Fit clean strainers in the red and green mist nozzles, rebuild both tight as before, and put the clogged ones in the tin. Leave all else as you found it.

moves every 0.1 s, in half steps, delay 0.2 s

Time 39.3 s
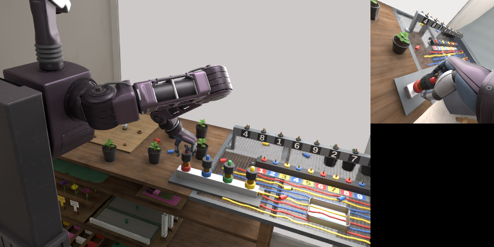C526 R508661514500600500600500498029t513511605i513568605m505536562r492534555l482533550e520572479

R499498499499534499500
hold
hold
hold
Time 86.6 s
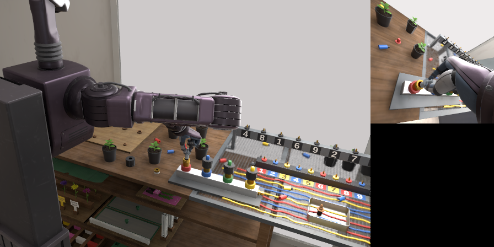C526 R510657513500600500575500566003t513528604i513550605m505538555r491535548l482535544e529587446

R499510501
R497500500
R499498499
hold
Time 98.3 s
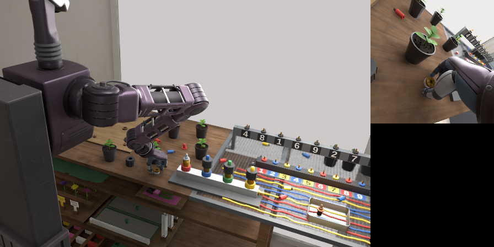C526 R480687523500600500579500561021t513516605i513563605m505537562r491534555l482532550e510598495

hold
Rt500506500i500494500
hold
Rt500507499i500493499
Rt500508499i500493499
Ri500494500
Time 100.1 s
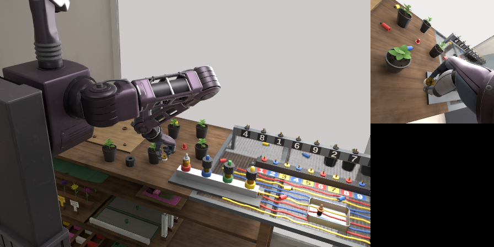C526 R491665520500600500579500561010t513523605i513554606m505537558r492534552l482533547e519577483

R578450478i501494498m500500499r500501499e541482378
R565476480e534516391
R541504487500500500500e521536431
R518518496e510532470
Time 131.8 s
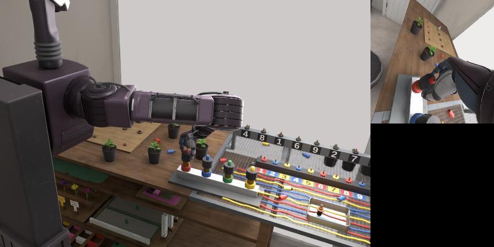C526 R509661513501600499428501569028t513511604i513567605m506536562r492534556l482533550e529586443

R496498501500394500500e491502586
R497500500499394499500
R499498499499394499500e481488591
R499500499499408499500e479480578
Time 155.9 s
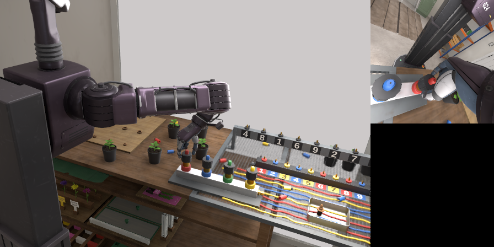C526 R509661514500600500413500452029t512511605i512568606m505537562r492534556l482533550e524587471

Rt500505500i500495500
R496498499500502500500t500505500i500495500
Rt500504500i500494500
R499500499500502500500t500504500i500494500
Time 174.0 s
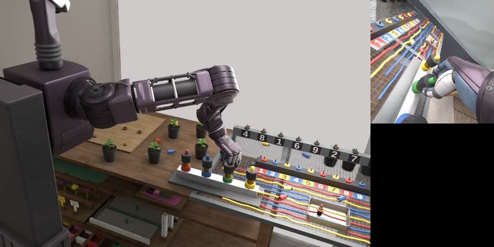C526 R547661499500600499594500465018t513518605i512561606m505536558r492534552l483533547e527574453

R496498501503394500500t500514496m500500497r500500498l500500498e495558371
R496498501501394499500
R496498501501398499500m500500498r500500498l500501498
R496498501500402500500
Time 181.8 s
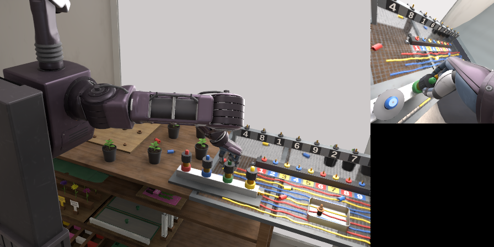C526 R547661499500600500588500547019t513518604i512562605m505537554r492533549l482533545e527584428

R497498500501414501500r500501499l500501499
R499500499501426501500r500501499
R497500500500436500500l500501499
R497498500500438500500
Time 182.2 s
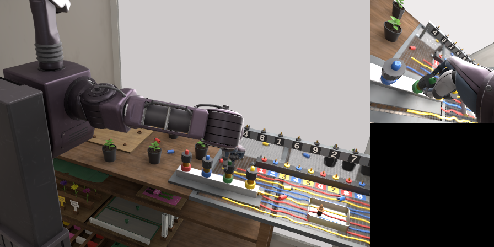C526 R547661499500600499549501587019t512518604i513562605m505538553r492534548l482534543e525585421

R497498500500436500500t501512498i501485497r499501499
R497498500500436500500t500507499i500490498
R497498500500432500500t499505499i500493499m500500501r500501500
R496498501500416500500t499506499i501492499l500500501
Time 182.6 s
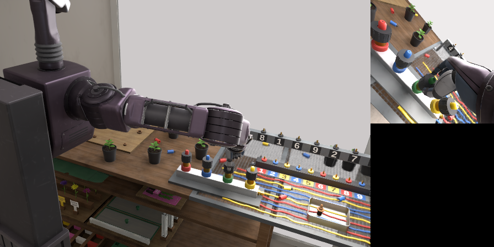C526 R547661499500600499508501600019t513518604i513562605m505538552r491535547l482535543e525585423

R496498501503402500500r500500501
R496498501501394501500t499505499m500500501
R496498501501398501500e508536581
R496498501500422500500
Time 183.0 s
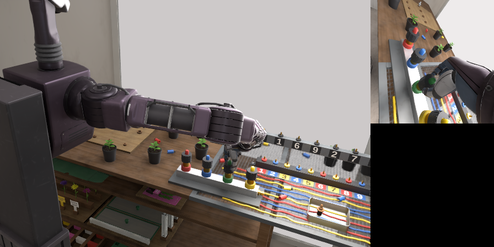C526 R547661499500600500449500586020t513517605i512562606m505538553r492536548l481535543e528588434

R496498499500446500500t499508498i501492498
R496498499500458497500t499511498i501491498m500500499
R496500499499460499500t499509498i501492498e499500544
R496500501500460500500t499507499i501494499e498484554
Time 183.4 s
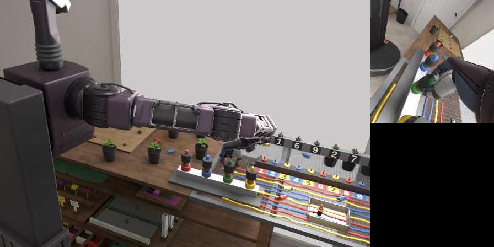C526 R547661499500600500413499550021t513516604i513561605m505538554r491536548l481535544e528593445

R497498500500472500500e500478548
Rt499509499i501494499m500500501
Rt499511498i501492498
Rt499508499i501494499
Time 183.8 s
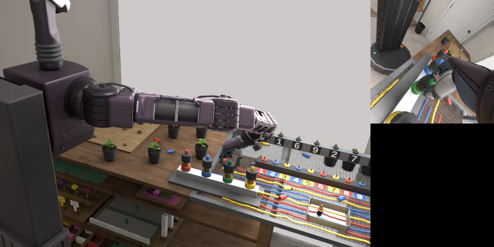C526 R547661499500600500404500529021t513516604i513561605m505538553r491536548l481535544e528589453

hold
Rt499505499i500496499
Rt500501500i500499500
R497498500500502500500t500499500i500501500
R497498500500504500500t500497500i500503500
R497498500500514500500t500496500i500504500
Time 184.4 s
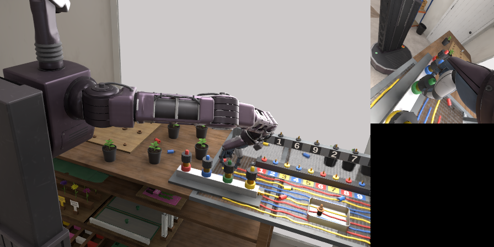C526 R547661499500600500404500529022t513515604i512562605m505538554r491536548l481535544e528589453

R497498500500536500500
R497498497499562499500t500498500i500503500m500499502r500500501l500500501
R497498497499590499500m500499505r500500503l501498503e498498402
R497498497501606499500m500500505r500499503l500499503
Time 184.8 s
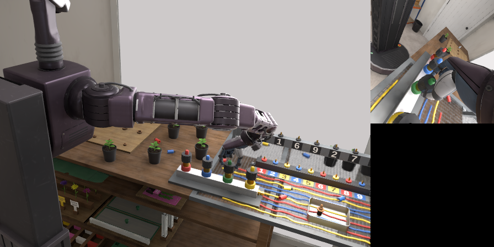C526 R547661499500600500411500545027t513512604i512565605m505538554r491536548l481535544e529588446

R499498499501612499500t499500500m500500505
R497498500501606499500r500498503l501499503
R496498501501590499500m500500502
R496496501503572500500m500500501r500499503l501499502
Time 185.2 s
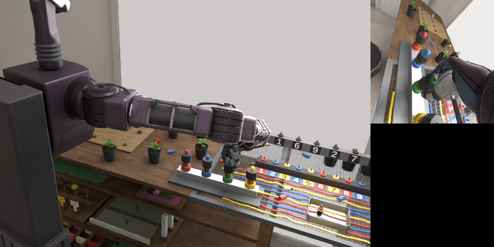C526 R547661499500600499465501593028t513511604i512567605m505537560r492535551l481534547e526587426

R497498503501564501500m500500501l500500502
R496500501500562500500l500500501
R497500500500562500500r500501501
R499498501500564500500
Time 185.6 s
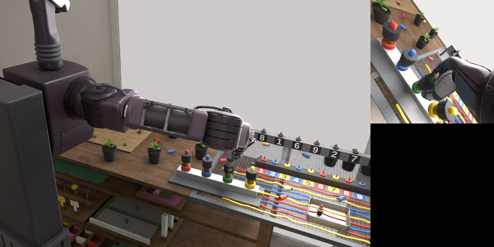C526 R547661499500600500515500599028t512511604i512567605m505537562r492533554l482533550e524586420

R500498500500564500500
R499500501500574500500
R500498503501594499500
R501498504500608497500e512514551
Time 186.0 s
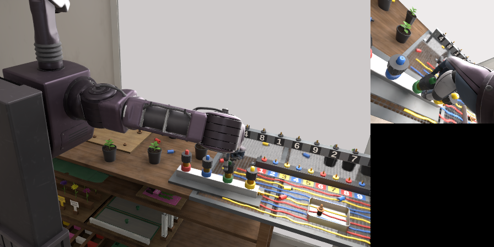C526 R547661499499600499557501582028t512511604i512567605m505537562r492534555l482533550e525587421

R500498503500614497500
R499500501500608500500
R497500503500592500500e512490585
R496502501499580501500
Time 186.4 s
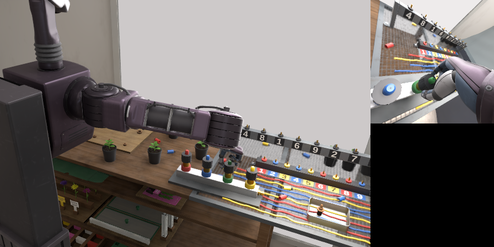C526 R547661499500600500598500522028t512511604i512567605m505537562r492534555l482533550e528589433

R497500500497582500500
R499498499497598500500
R503494500497612497500
R500496500499616499500e471458609
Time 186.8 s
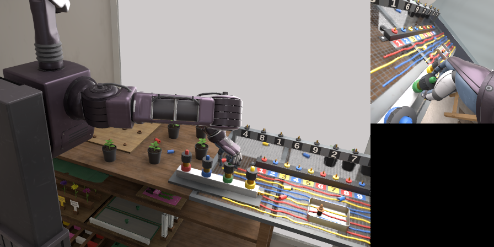C526 R547661499499600500588501453028t512511604i512567605m505537562r492534555l482533550e528579454

R499496501500596500500e475480582
R499496501500552500500
R496498499500518500500
R497500497
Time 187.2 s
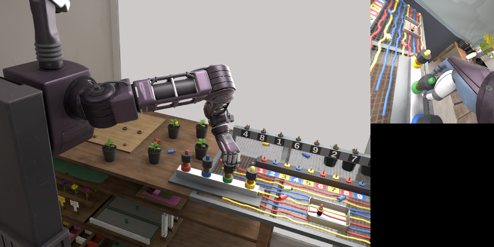C526 R547661499500600500546500411028t512511604i512567605m505537562r492534555l482533550e524574470

hold
R497498500500498500500t500505500i500495500
hold
R497498500500498500500t500505500i500495500
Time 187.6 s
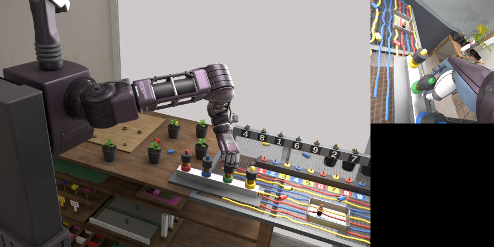C526 R547661499500600500542500409028t512511604i512567605m505537562r492534555l482533550e524574470

R497498500500498500500t500504500i500495500
R497498500500496500500t500504500i501500500
R497498500500496500500t500503500i501497500
R497498500500494500500t500508498i501491498m500500498r500500499l500500499
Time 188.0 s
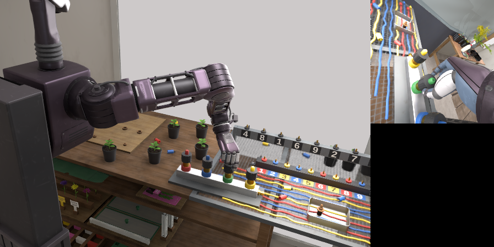C526 R547661499500600500544500410021t513516605i512562605m505537562r492534555l482533550e524574470

R499498499500480500500t501513497i502484497m500500497r500500497l501500498
R499498499500460500500t501513497i502484496
R499498499500432500500t501515497i502484496m500500497r500500498l501500498
R497498500500410500500r500500498l500500498
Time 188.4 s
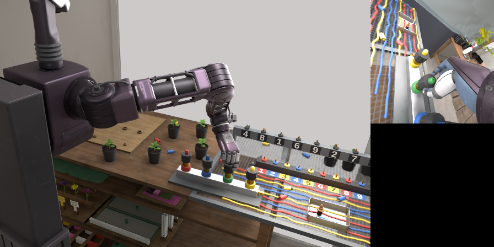C526 R547661499500600500553500415019t513518604i513561605m505537560r492534553l482533549e524573468

R497498500500398500500m500500497r500500498l500500498
R497498500501394501500r500500498l500500498e519520401
R496500501501396501500e516542381
R496498501503396500500m500500498r500500498l500501498e507558364
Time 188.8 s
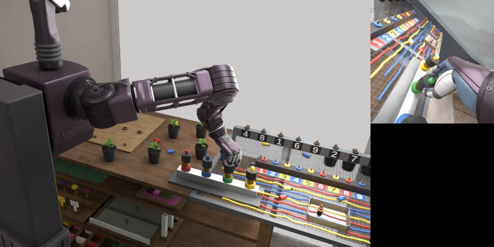C526 R547661499500600499593500464019t513518604i512561605m506537557r492534551l482533546e527573453

R496498501503394500500e496562370
R497498500501394499500
R497498500501396499500t501513497m500501498r500501499l500501499
R496498501500402500500
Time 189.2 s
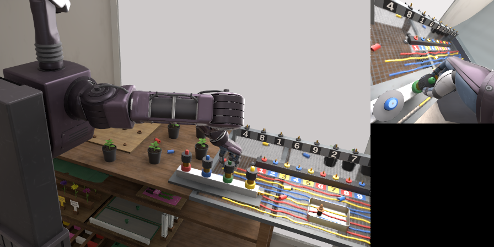C526 R547661499499600499593501537018t513518604i512562605m506537555r492534549l482534544e527584429

R497500500501414501500
R497500500501426501500
R497498500501436501500r499501499l500501499
R497498500500438500500
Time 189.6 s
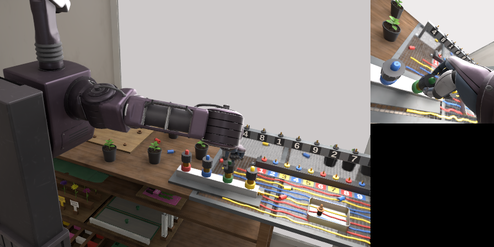C526 R547661499500600499551501586019t512518604i512562605m506538553r492535548l482535543e525584420

R497498500500436500500
R497498500500434500500
R496498501500432500500
R496498501500418500500
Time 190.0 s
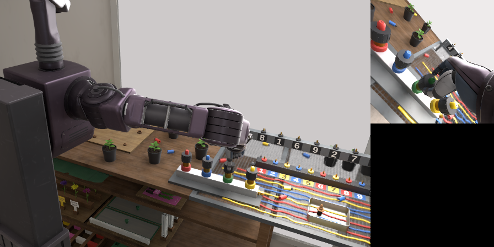C526 R547660499500600499509501600019t513518604i512562605m506538553r491535547l482535543e525584423

R496498501500402500500
R496498501501394501500
R494498500501396501500e506538576
R494498500501418501500
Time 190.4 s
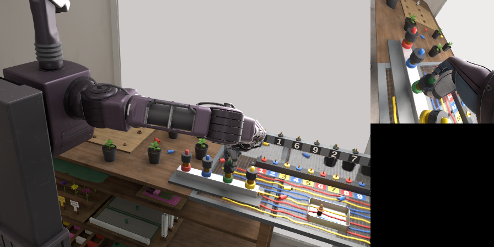C526 R547660499500600499450501587019t513518604i512561605m506538553r491535547l481535543e528588434

R496498499500444500500t499515497r500501500
R496498499499458499500
R496498499499460499500e499498544
R494500500500460500500e499480555
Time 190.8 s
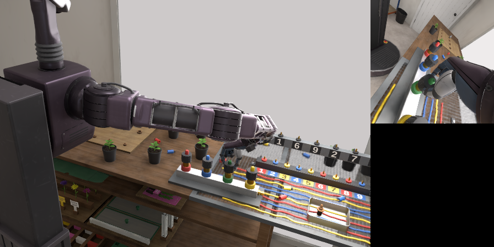C526 R547660499499600500414499550019t513517605i512560605m506538553r491536547l481535543e528593445

R497498500500470500500t502516496e498472548
hold
hold
hold
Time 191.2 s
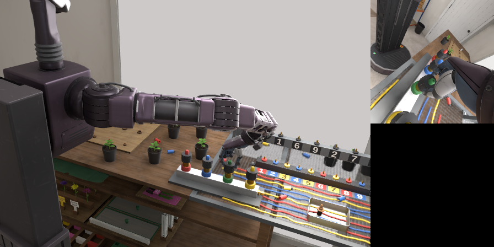C526 R547660499500600500404500529019t513517605i513560605m506538553r491536547l482535543e528589453

hold
Rt501515497i502487497
Rt500507499i501493499
R496498499500502500500t500499500i500501500
R496498499500504500500t500498500i500502500
R496498499501510499500t500496500i500504500
R499498499501532499500t500495500i500506500m500499503r500499502l500499502
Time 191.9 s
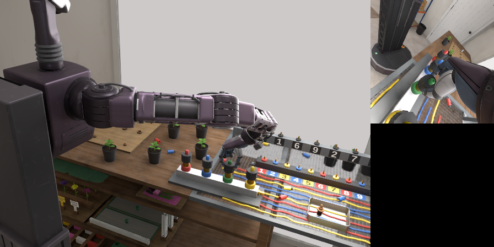C526 R547660499500600500405500530022t512515605i513562605m506538553r491536547l482535543e528589453

R499498499500556500500i500504500m500500505r500498503l500499503e502506438
R497498497500584500500t500498500m500500505r500498506
R497500497499602499500i500501500m500500505l501499504
R497498500500610500500m500499504r500500503
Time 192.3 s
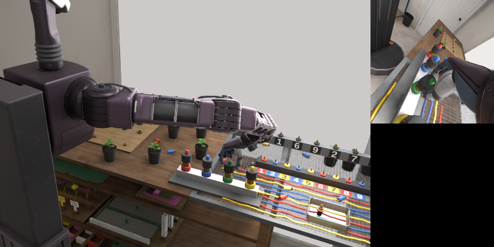C526 R547661499500600499422500563029t512510605i513567605m506537557r491534551l481534545e528589441

R497498500501610499500t500501500m500499503r500500502l500500502
R497498500501596499500m500500502r500500502l500500501
R496498501501576499500l500500501
R496498501500564500500
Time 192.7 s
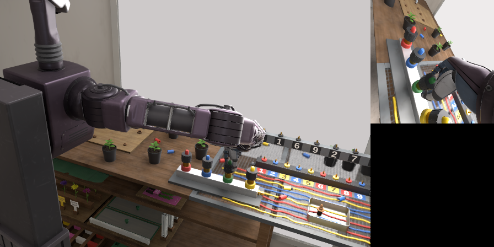C526 R547661499501600499485501599028t512511605i513567605m506536562r491534554l482534548e526587424

R496498501501564501500e493504476
R497500500501564501500l500500501
R497500500500564500500
R500498503499564499500
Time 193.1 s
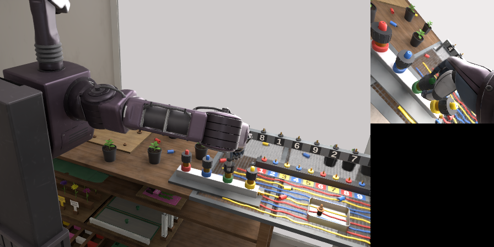C526 R547661499500600500530501595028t512511605i513567605m506537562r491534555l482534549e524587419

R500498503499576499500l501499500
R500498503501596499500
R500498503501608499500l501499500
R500498503501612499500e513512569
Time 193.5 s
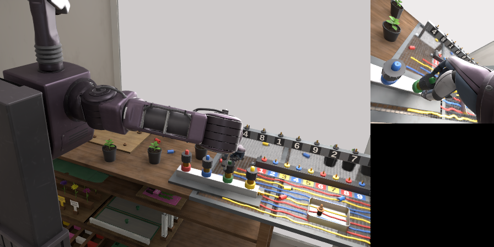C526 R547660499499600500581501558028t512511605i513567605m506537562r491534555l482533550e525587422

R499498501500606497500
R496502501499592499500e512492582
R496502501499582501500
R499500501499586501500
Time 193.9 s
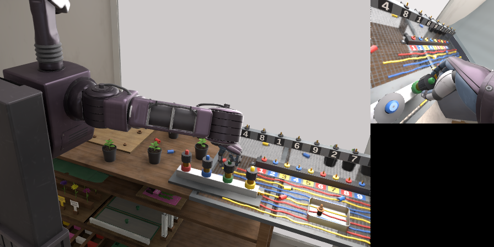C526 R547660499500600500600500498028t512511605i513567605m506537562r491534555l482533550e528588437

R499498499497602500500
R501494499497614497500e477436626
R500496500499616499500e471462609
R499498501500592500500e477484575
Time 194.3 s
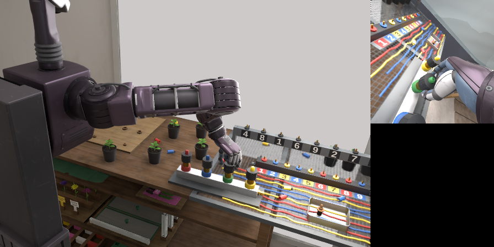C526 R547661499500600500576500435028t512511605i513567605m506537562r491534555l482533550e527576461

R499498501500548500500
R499500499500514500500
hold
hold
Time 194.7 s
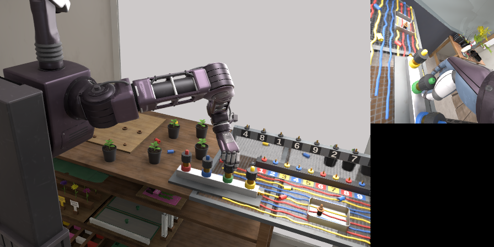C526 R547661499500600500543500410028t512511605i513567605m506537562r491534555l482533550e524574470

R496498501
hold
hold
R497496500
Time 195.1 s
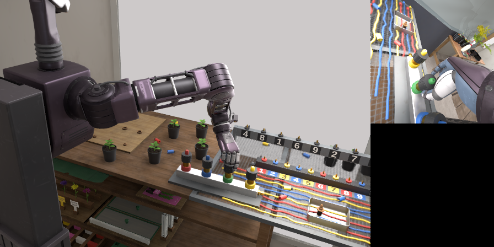C526 R547661499500600500543500410028t512511605i513567605m506537562r491534555l482533550e524574470

hold
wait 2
R496500499500498500500t500505500i500495500
hold
R499498499500498500500t500505500i500495500
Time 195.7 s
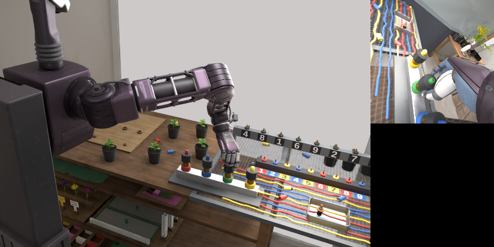C526 R547660499500600500544500410027t512512605i513566605m506537562r491534555l482533550e524574470

R499496499500498500500t500504500i500501500
R497496500500496500500t500504500i500501500
R497498500500492500500i500496500
R497498500500478500500t501508498i501490498m500500498r500500498l500501499
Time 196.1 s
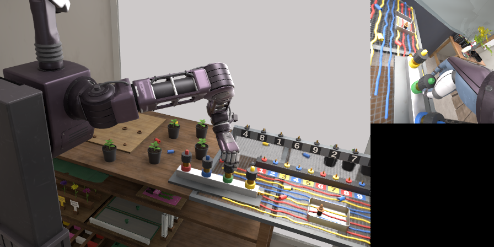C526 R547660499500600500545500411021t512517605i513565605m506537562r491534555l482533550e524574470

R497498497500458500500t501513497i502484497m500500497l500500498
R497498497500432500500t501514497r500500497
R497498500500410500500t500515496i502485497m500500497l501500498
R497498500501398499500r500500498l501501498
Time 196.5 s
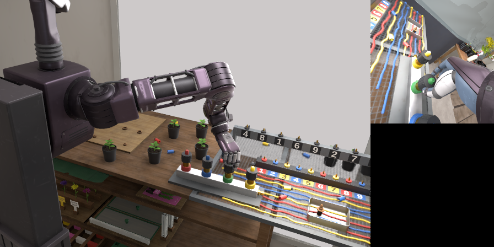C526 R547660499500600500569500428019t513518604i513562605m506537559r491534553l482533548e525572466

R497498500503394500500m500500497r500500498e520524391
R496498501501394501500r500500498l500500498e516544373
R496498501500394500500e506556366
R496498501501394499500m500500498r500500498l500500498e493558373
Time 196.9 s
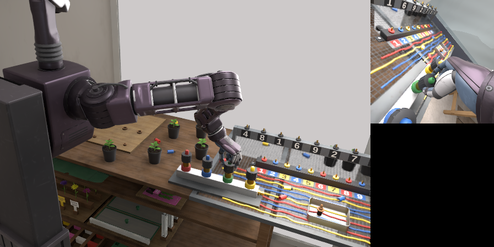C526 R547660499499600500600501503018t513519604i513562605m506537556r492534551l482533545e528576446

R496498501501396499500
R496498501500396500500
R497498500500402500500t501513497m500501498r500501498l500501499
R497498500501412501500
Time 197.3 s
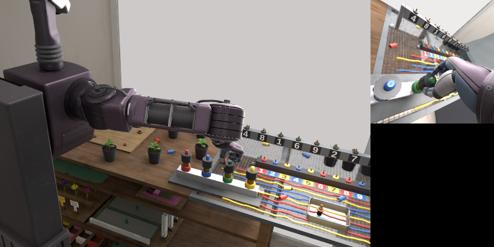C526 R547660499500600499578500562018t512519604i513563605m506537554r492534549l482533544e526584425

R496498501501426501500
R497498503500434500500
R497498503500436500500
R496498501500436500500
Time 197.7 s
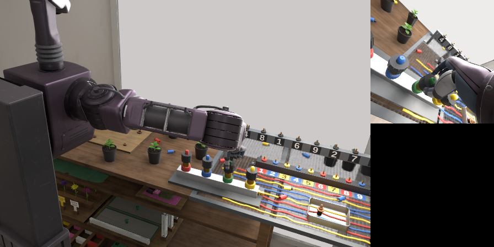C526 R547660499500600500533500594019t512519604i513562605m506538553r492535548l482534543e524585420

R496498501500436500500
R496498501499430501500
R496498501499414501500
R496498501500400500500
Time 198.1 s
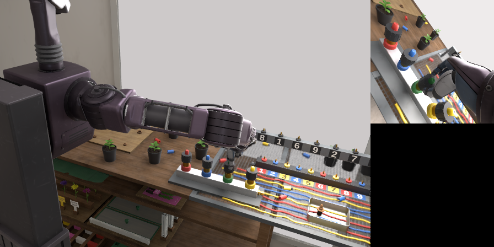C526 R547660499500600499488501599019t513518604i513562605m506538553r492535548l482534543e526585424

R496498501503394500500
R494496500501402501500e508534578
R493496501500426500500
R494498500500448500500
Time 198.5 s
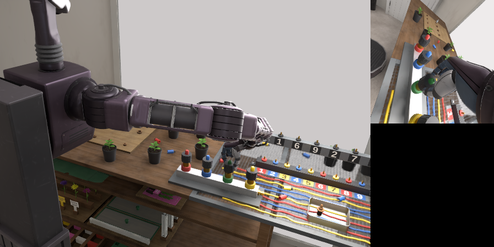C526 R547660499500600500427500568019t513518604i513561605m506538553r492535548l482534543e528590438

R494498500499458499500
R496498499499460499500e499498544
R494500500499460499500e499476555
R497496500499472499500
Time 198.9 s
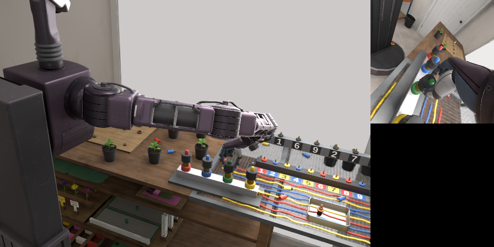C526 R547660499499600500407499537020t513517604i513560605m506538553r492535548l482534543e528592447

Re497482520
R497494497
R497492497
Rt501517496i501488497r500501499l500501499
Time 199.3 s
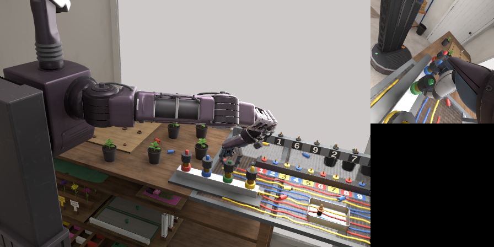C526 R547659499500600500404500528020t512517604i513560605m506538553r492535548l482534543e528588453

hold
hold
hold
hold
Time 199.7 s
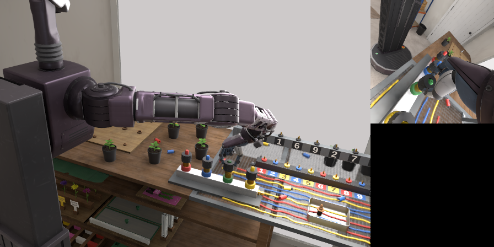C526 R547659499500600500404500529019t513518604i513561605m506538553r492535547l482535542e528588453

hold
hold
R499500499
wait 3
R499478499e501478501
R497456500
